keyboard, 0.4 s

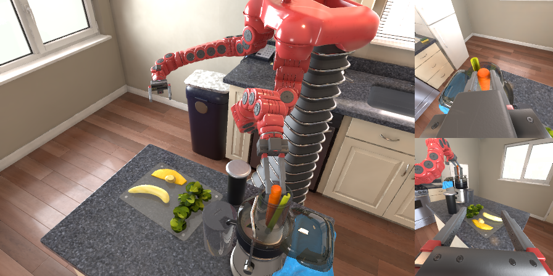R -225 712 1187, 17 7 -98, -99 3 -16, 80. L 183 586 506, 0 52 -86, -100 0 0, 28. Camera 983, 0 63 78, 100 0 0

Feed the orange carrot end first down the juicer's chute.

L> z12
